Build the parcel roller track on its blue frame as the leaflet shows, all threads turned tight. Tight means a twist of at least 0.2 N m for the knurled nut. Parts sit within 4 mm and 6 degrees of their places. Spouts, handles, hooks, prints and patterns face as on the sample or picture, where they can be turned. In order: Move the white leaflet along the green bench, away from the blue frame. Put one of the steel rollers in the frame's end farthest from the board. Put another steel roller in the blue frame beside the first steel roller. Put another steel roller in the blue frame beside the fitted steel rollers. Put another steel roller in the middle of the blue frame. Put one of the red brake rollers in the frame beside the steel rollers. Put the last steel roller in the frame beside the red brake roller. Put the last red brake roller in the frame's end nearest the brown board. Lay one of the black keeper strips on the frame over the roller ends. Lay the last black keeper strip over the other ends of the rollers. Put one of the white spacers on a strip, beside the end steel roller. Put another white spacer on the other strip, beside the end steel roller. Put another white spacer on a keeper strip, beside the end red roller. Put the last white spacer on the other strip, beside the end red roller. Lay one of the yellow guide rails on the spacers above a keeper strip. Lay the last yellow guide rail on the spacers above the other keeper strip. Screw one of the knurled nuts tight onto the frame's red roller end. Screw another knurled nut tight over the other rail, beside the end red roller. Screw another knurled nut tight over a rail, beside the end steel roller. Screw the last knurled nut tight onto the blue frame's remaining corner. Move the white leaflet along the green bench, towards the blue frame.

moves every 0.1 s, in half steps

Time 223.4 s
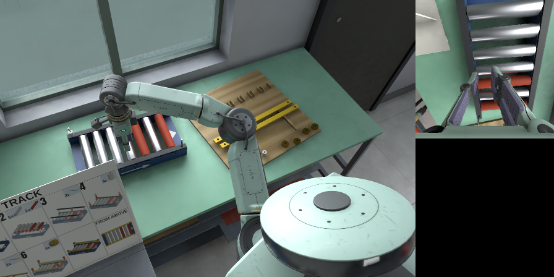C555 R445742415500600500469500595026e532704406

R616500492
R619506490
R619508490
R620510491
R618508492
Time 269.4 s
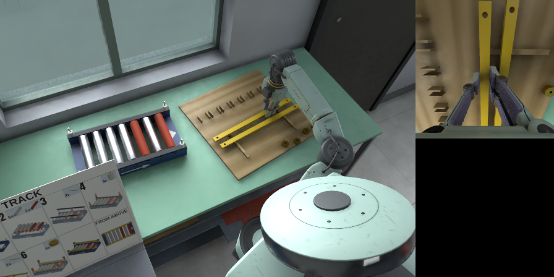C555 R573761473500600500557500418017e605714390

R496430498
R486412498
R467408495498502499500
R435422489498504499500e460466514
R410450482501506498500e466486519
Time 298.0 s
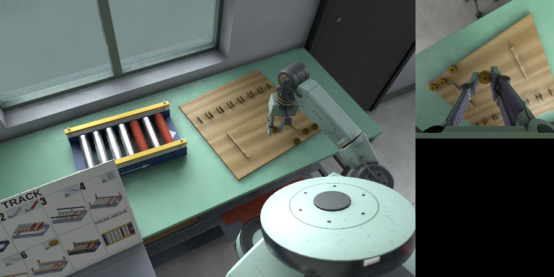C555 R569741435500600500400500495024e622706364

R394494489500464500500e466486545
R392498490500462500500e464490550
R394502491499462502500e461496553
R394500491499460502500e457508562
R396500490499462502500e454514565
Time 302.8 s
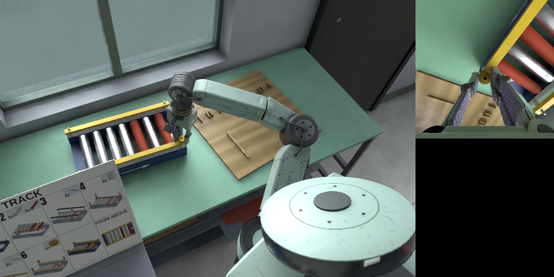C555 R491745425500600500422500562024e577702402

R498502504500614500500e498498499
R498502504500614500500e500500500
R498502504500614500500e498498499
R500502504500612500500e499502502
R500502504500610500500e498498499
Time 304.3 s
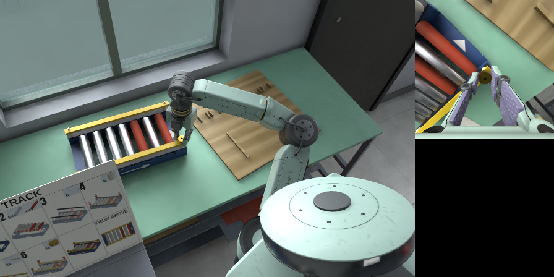C555 R490745425500600500589500455024e576702402

R503500503501614498500e499502502
R503500503499614497500e500492496
R503500503499612497500
R503500503501606498500
R503500503501568498500
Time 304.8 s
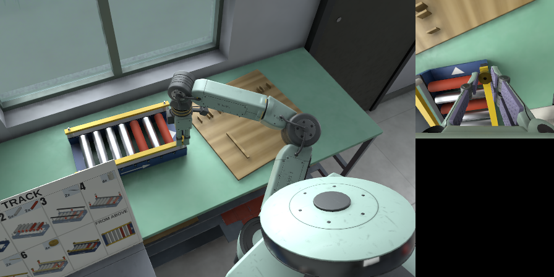C555 R491745425500600500515500401024e577698399

R501500503500530500500
hold
hold
R501500503501484498510
R501500503500464500507
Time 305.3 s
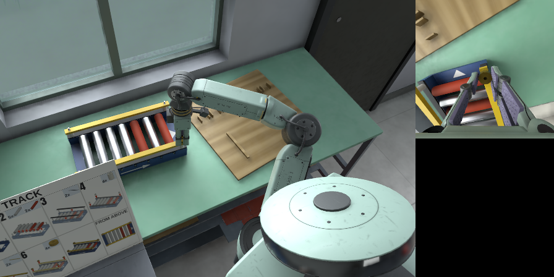C555 R491745425500600500516500401028e576697399

R502500501500430500500e501534520
R502500501500400500500
R500500500502384501500
R500502500502380501500
R498502499500380500500
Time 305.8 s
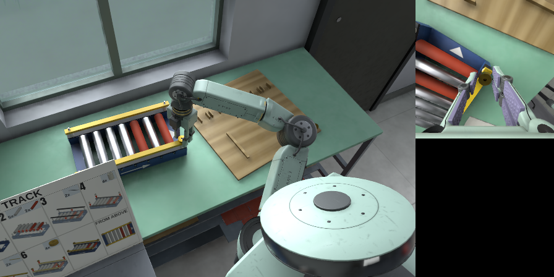C555 R491745425500600500587500451031e576706404

R498500499500382500500
R500500500500382500500e495512507
R501500498500382500500
R500500500500382500500e501496498
R500500500500380500500
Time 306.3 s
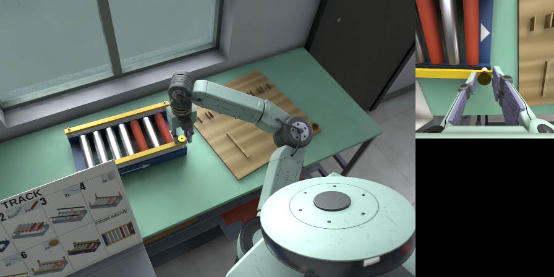C555 R491745425500600500586500551031e575711406

R502500501502382501500e503494497
R500500500501382503500e502502501
R500500500500382500500e501496498
R498500499500382500500e497502501
R498500499500384500500e501496498
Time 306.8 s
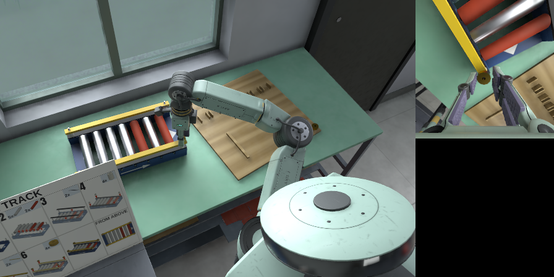C555 R491745425500600500500500600031e575711406

R500500500500382500500e500500500
R502500501500382500500e501496498
R500500500500380500500e503500499
R500500500500380500500e499504502
R500500500500382500500e500500500
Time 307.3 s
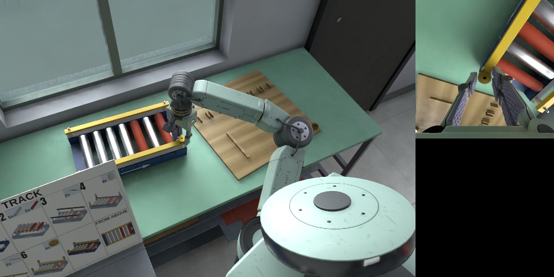C555 R491745425500600500413500550031e575711406

R500500500499382502500e502502501
R500500500499382502500e503496497
R500500500500382500500e500500500
R500500500502382501500e501496498
R500500500502382501500
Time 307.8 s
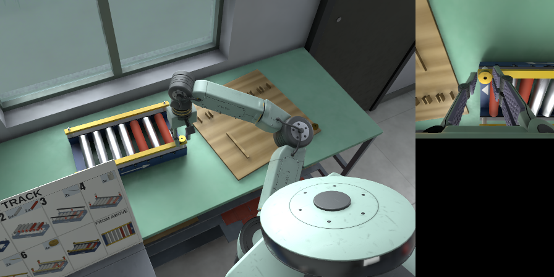C555 R491745425500600500408500460031e575711406

R500500500500386500483e496522509
R500502500500414500500
R500502500500450500500e502492496
R502502501500516500500e509462482
R501502503501578498500
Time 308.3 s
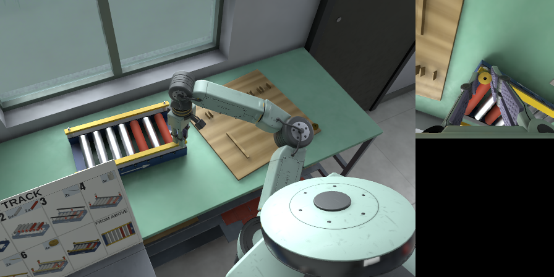C555 R491745425500600500437500422024e575711406

R501502503501612498500e506468485
R501502503500616500500
R501502503500618500500
R501500503500618500500e502468484
R499500502500618500500e500488494
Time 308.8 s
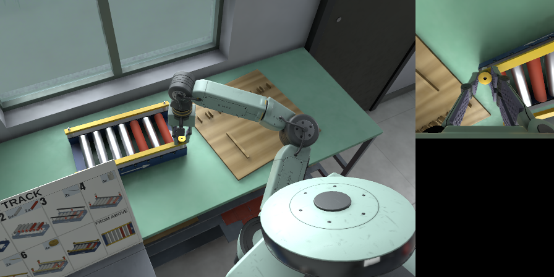C555 R491745425500600500400500502024e577703402

R499500502500618500500e499496497
R499500502500616500500e497500501
R499500502498620499500e498496499
R498500504498618499500e496506505
R498500504501620498500e498498499
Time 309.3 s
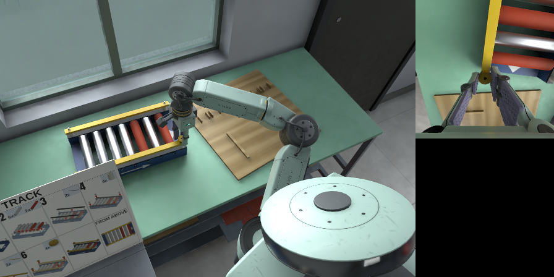C555 R491746425500600500458500591024e577702402

R498500504501618498500e497504503
R498500504500616500500
R498500504500618500500e500500500
R500500504500616500500e501496498
R500500504500616500500e498506504
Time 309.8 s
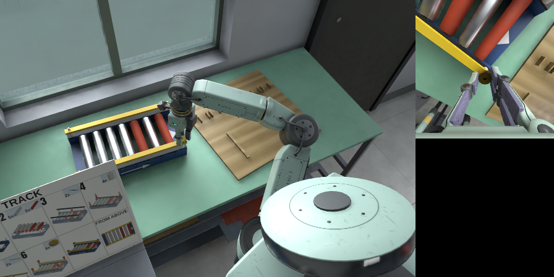C555 R491746424500600499547501588024e577702402

R500500504501616498500e500500500
R500500504501618498500e498506504
R500500504501620498500e501496498
R500500504501616498500e500500500
R502500505501616498500e502494496
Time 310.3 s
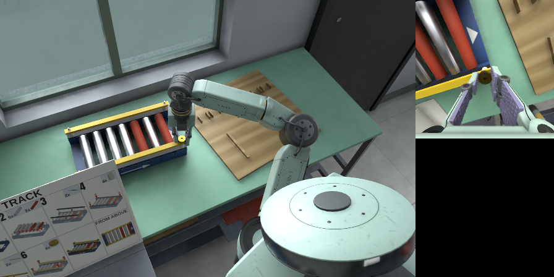C555 R491746424500600499600500507024e576702402

R502500505501618498500e500500500
R502500505501620498500e502494496
R502500505501620498500e500500500
R503500503501618498500
R503500503501618498500e502494496
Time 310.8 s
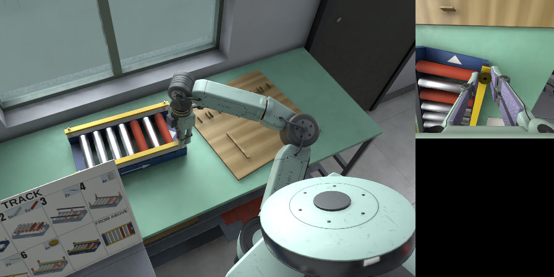C555 R490746425500600500550500413024e577701401

R503498503501610498500e500494496
R503498503501574498500
R503498503501530498500
hold
hold
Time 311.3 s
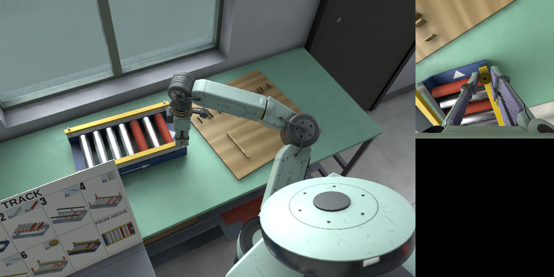C555 R490746425500600500510500400024e576700400

R503498503500486500510
R503498503500466500507
R501498503502430501500
R502498501502402501500
R501500498500386500500
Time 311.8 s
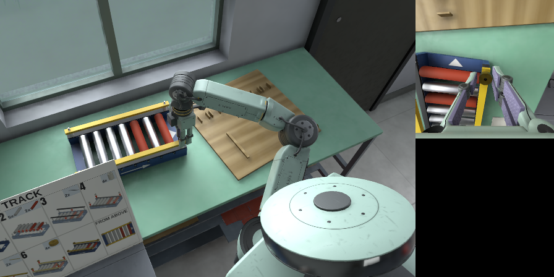C555 R491745425499600500551500414031e577704403

R500502500501382498500e491542522
R498500499500382500500
R500500500502384501500e497514507
R500500500502382501500e500500500
R500500500500382500500e502490496
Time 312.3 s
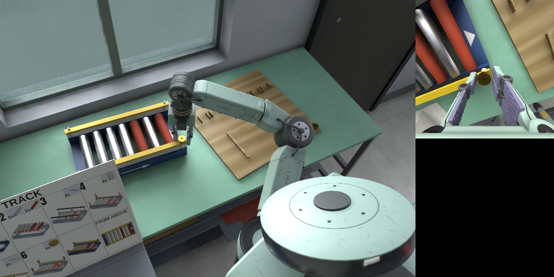C555 R491745425500600500600500500031e576711406

R500502500500380500500
R500500500500382500500e500500500
R500500500500380500500e500502500
R500498500500382500500e502490494
R500500500500382500500
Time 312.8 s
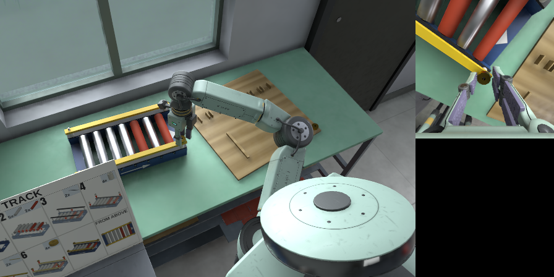C555 R491746425500600500541500591031e575711406

R500500500500382500500e502502501
R500500500499380502500e502502501
R500500500499382502500e504492495
R500500500500382500500e503500499
R500500500502382501500e501496498
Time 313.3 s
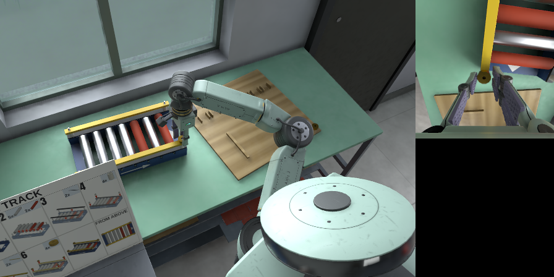C555 R491745425500600500442500581031e575711406

R500500500502380501500e500500500
R500500500500380500500e499506502
R500500500500380500500e497500501
R500500500500382500500e500500500
R500500500500380500500e501494498
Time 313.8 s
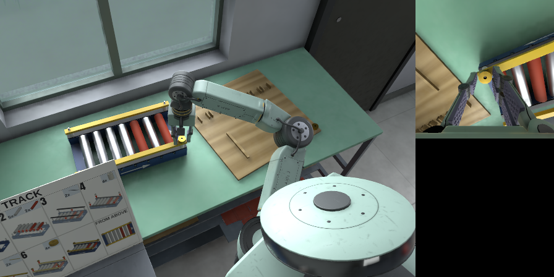C555 R491745425500600500400500490031e575711406

R500500500500380500500
R500500500500380500500e500498500
R500502500500386500483e500502500
R500500500500414500500
R498502499499452502500
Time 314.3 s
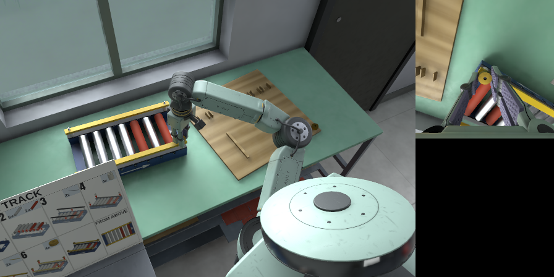C555 R491746425500600500446500416025e575712407

R501502503500518500500
R502502501500578500500
R501500503501610498500
R501500503501616498500e507454479
R499500502501618498500
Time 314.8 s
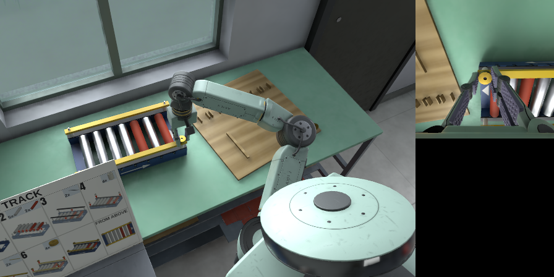C555 R491746425500600500404500472024e576707404

R499500502501618498500
R499500502501616498500e501484492
R499500502501616498500e499504502
R499500502500616500500e499502502
R499500502500616500500e500500500
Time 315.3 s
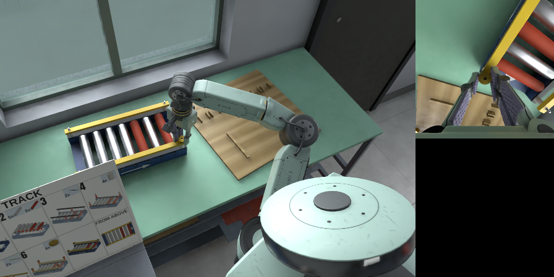C555 R491746425500600500420500559024e577703402

R498500504500616500500e499494497
R498500504501620498500e497500501
R498500504501618498500e498496499
R498500504500620500500e500500500
R500500504500618500500e501498498
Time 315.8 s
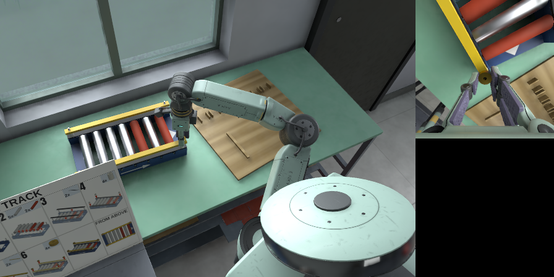C555 R491746424500600500519500598024e577702402

R500500504500618500500e498508504
R500500504500616500500e500500500
R500500504500620500500e499502502
R500500504501616498500e499492497
R500500504501618498500e499502502
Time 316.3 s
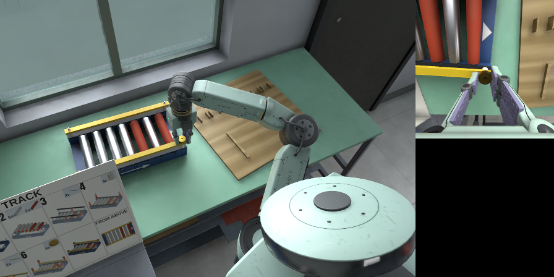C555 R491746424500600499589500545024e577702402

R502500505501616498500e500494496
R502500505501618498500e500502500
R502498505501620498500e501498498
R503498503501618498500e501504503
R503498503501618498500e501496498
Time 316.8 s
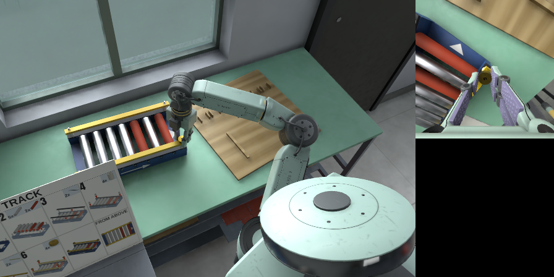C555 R490746425500600499580500440024e577702402

R503498503501618498500e500500500
R503498503501620498500
R503498503501612498500e500472485
R503498503501574498500
R503498503501532498500
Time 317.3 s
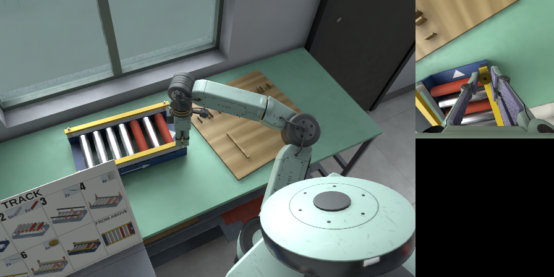C555 R491746425500600500510500401024e577699400

hold
hold
R501498503500486500510
R501498503500464500507
R501498503500430500500
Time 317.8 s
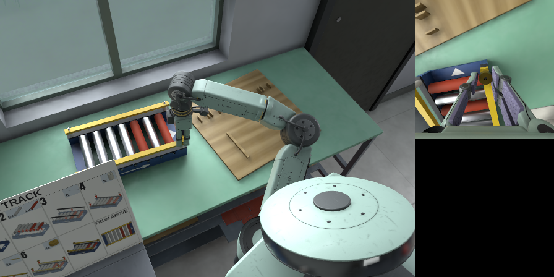C555 R491746425500600500520500402028e577700400

R502498501502402501500
R500500500502386501500
R501500498500382500500
R500502500500382500500e491544522
R500502500500380500500e495528513
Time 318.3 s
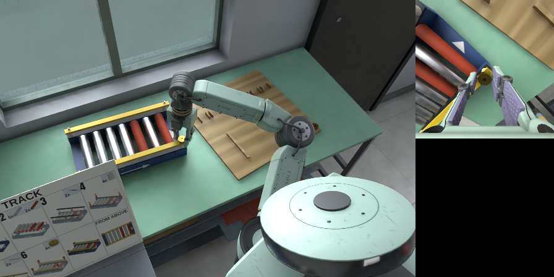C555 R491746425500600500595500470031e576709405

R500500500502382501500e498512506
R500500500502382501500e497506503
R500500500500380500500e500500500
R500500500500382500500e500500500
R500498500500380500500e501494498
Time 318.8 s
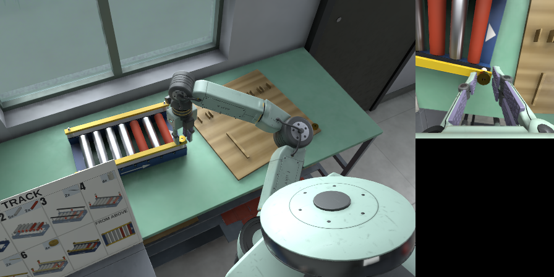C555 R491746425500600500574500567031e575711406

R498500499502380501500e500500500
R500500500502382501500e502492496
R500500500500380500500
R500500500500384500500e500498500
R498502499500380500500e499504502
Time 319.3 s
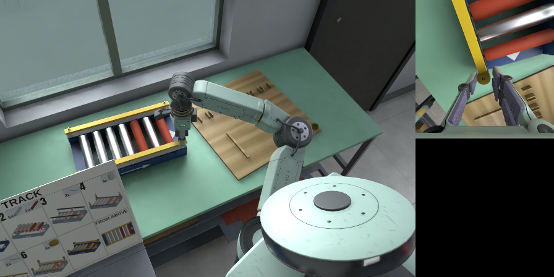C555 R491746425500600500490500600031e575711406

R501500498500380500500e502488494
R500500500500382500500
R501498503500384500500e500500500
R500500500500380500500e500500500
R500500500500382500500e503494497
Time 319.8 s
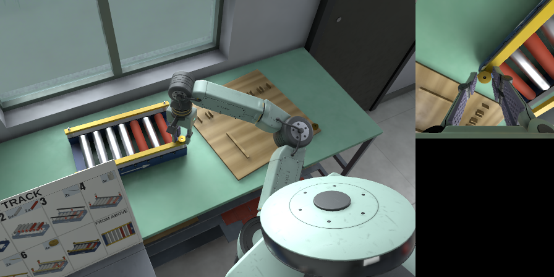C555 R491746425500600500405500530031e575711406

R500500500500382500500e502502501
R500500500500384500500e501496498
R500500500500382500500e503500499
R500500500500380500500
R500500500500388500483e497518507
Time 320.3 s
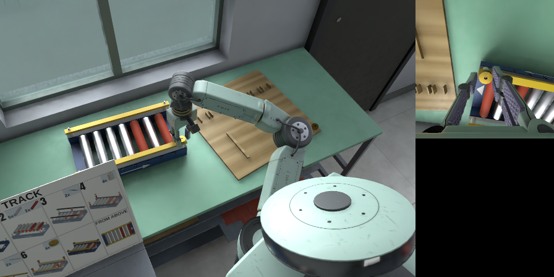C555 R491746425500600500425500434031e575712406

R500502500500412500500
R500502500500452500500e502504501
R502502501500518500500
R501502503500578500500
R501502503500610500500
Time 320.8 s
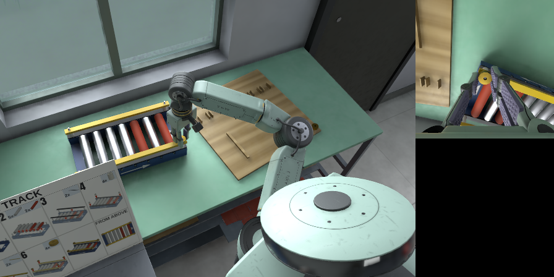C555 R491746425500600500423500436024e575711406

R499502502500616500500
R499500502500618500500e505454478
R499500502501620498500
R499500502501620498500e501476487
R499500502501618498500e499494497
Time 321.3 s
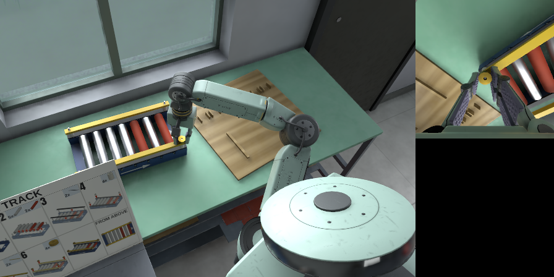C555 R491746425500600500405500532024e577702402

R498500504500620500500e498504504
R498500504500618500500e501496498
R498500504500620500500e497500501
R498500504500616500500e499496497
R498500504500618500500e497500501
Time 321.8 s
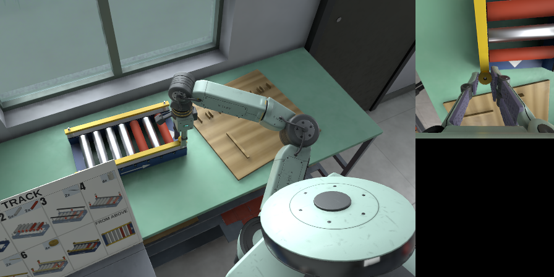C555 R491746424500600500477500597024e577702402

R500500504501618498500e499496497
R500500504501620498500e497500501
R500500504500620500500e498506504
R500500504500618500500e499502502
R500500504500618500500e500500500
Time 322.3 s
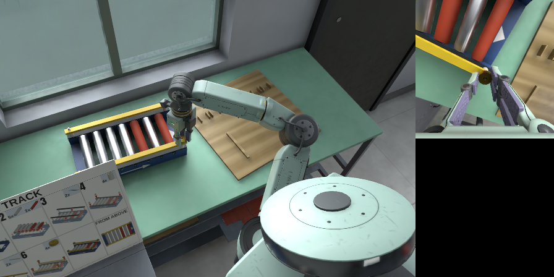C555 R491746424500600500571500571024e577703402

R500500504500620500500e501496498
R502500505501620498500e500500500
R502500505501618498500e499496497
R502500505501620498500e500500500
R503500503500620500500e501496498
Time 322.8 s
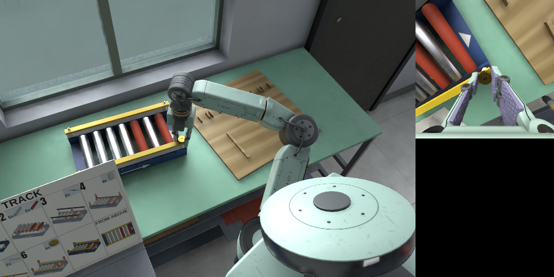C555 R490746425500600500599500486024e576702402

R503500503500616500500e501506503
R503498503501618498500e501496498
R503498503501620498500e499502502
R503498503501620498500e500492496
R503498503500610500500
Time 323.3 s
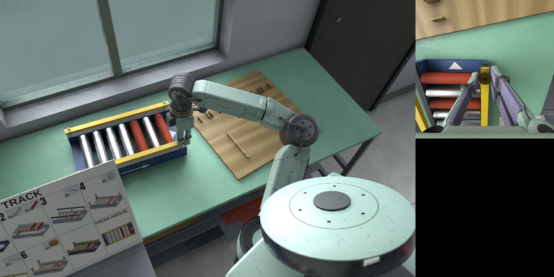C555 R491746425500600500540500408024e577702402

R501498503500574500500
hold
hold
R501498503501502498500
R501498503501500498510
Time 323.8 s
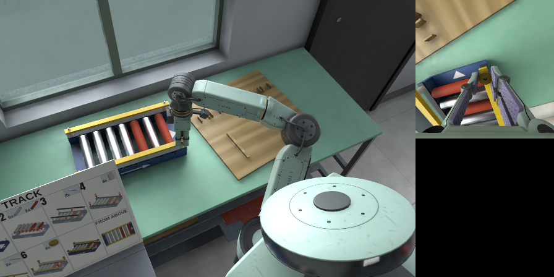C555 R491746425500600500510500400024e577699400

R501498503500486500507
R502498501500466500500
R501500498500434500500
R500500500500406500500
R500502500500390500500
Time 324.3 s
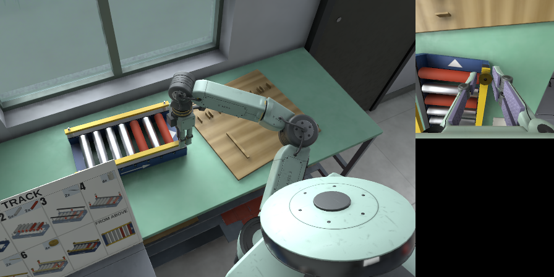C555 R491746425500600500558500419031e577704402

R500500500500388500500e495544522
R498500499502388501500
R500500500502388501500e495522511
R500500500500388500500e498508504
R500500500500390500500e499504502
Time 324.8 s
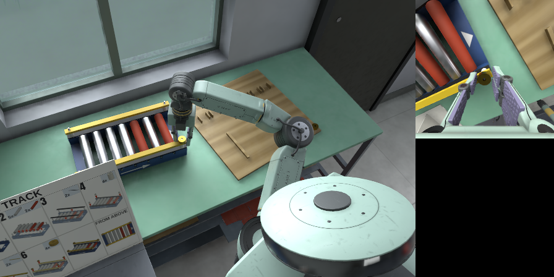C555 R491746425500600500600500494031e576711406

R500500500500386500500e501498498
R500500500502390501500
R500500500500388500500e501496498
R498502499500388500500
R500500500500386500500e502488494
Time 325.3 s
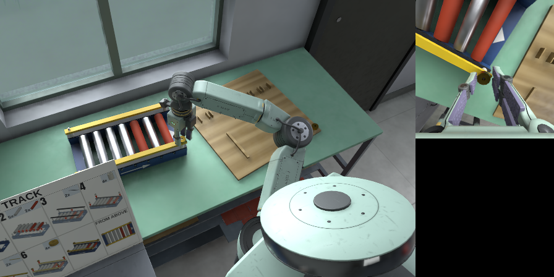C555 R491746425500600500551500586031e575711406

R500500500500386500500
R502498501502390501500e503494497
R500500500499388502500e502502501
R500500500500386500500e500500500
R500500500500386500500e500500500
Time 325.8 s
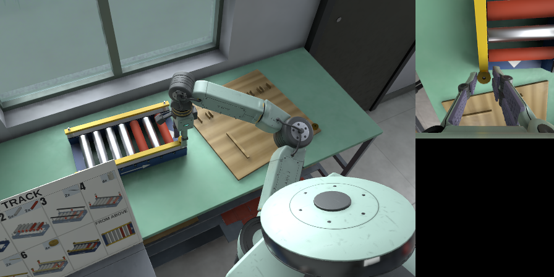C555 R491746425500600500457500590031e575711406

R500500500500388500500
R500500500500386500500e501496498
R498502499500388500500e501498498
R500498500502388501500e502488494
R500500500499388502500e502502501
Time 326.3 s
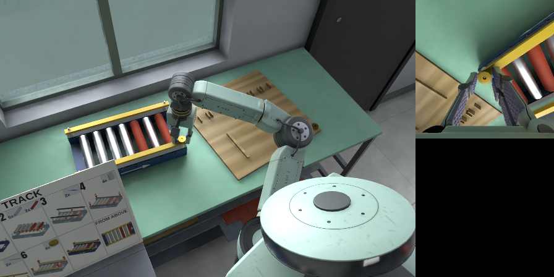C555 R491746425500600500401500513031e575711406

R502500501500386500500e503498499
R500502500500388500500e500500500
R500500500500390500483
R500500500500416500500
R500500500500452500500e502492496
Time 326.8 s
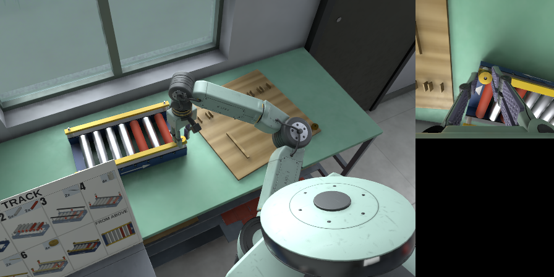C555 R491746425500600500426500433026e575713407

R500500500500516500500e508460482
R502500501500574500500
R501500503500606500500e503470486
R499500502501612498500
R499500502501612498500
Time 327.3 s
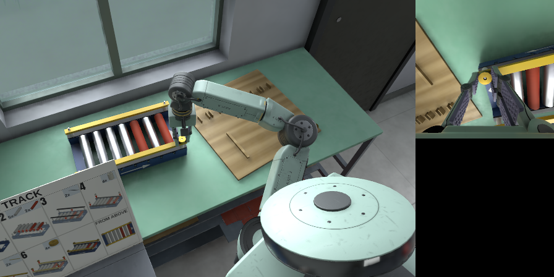C555 R491746425500600499401500485024e576705403

R499498502501608498500e501474487
R499498502500608500500e500500500
R499498502500612500500e500500500
R499498502501612498500e498506504
R498498504501612498500
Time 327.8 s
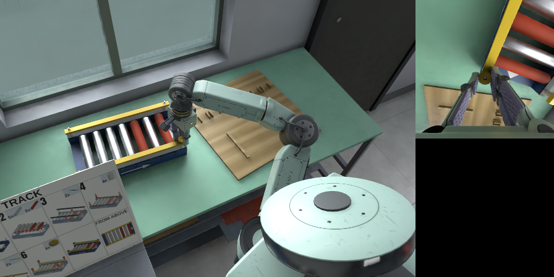C555 R491746425500600500431500572024e577703402

R498498504500610500500e498506504
R498498504500610500500
R498498504500612500500e498506504
R500498504500610500500e499496497
R500498504500612500500e500500500
